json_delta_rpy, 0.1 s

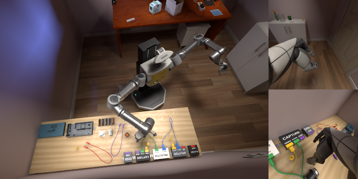R 550 -509 139, 18 5 -98, -3 -100 -6, 46, tips 12 8 134, 16 93 136, 7 47 80, -11 44 71. L 470 541 242, 55 -15 -82, -26 -97 0, 16, tips 15 -28 134, 16 -74 136, 7 -47 80, -11 -43 71. Base. Camera 624 -586 1335, -40 21 -89, 52 85 -3

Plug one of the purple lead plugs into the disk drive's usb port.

{"right": {"position": {"x": -6.7, "y": 3.8, "z": -0.3}, "rotation": {"roll": -0.3, "pitch": -0.2, "yaw": 4.8}, "grip": 0.35, "thumb": {"thumb_x": 0.4, "thumb_y": 4.9, "thumb_z": 0.0}, "index": {"index_x": 0.5, "index_y": -4.8, "index_z": 0.0}, "middle": {"middle_x": -0.1, "middle_y": 0.0, "middle_z": -1.6}, "ring": {"ring_x": 0.0, "ring_y": 0.2, "ring_z": -1.0}}, "left": {"grip": 0.15}}
